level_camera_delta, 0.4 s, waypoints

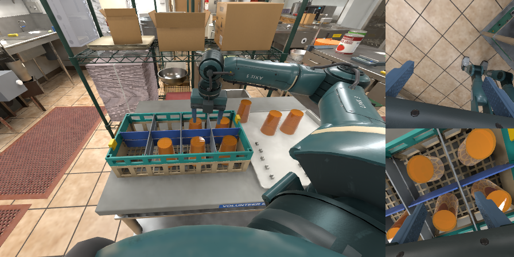R 52 341 428, 1 99 15, 99 0 -11, 78. L -551 261 -31, 0 100 0, 84 0 55, 110. Base. Head -33 42. Camera 517, 0 67 74, 100 0 0

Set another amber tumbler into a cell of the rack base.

R639500554493500501500 L500500500
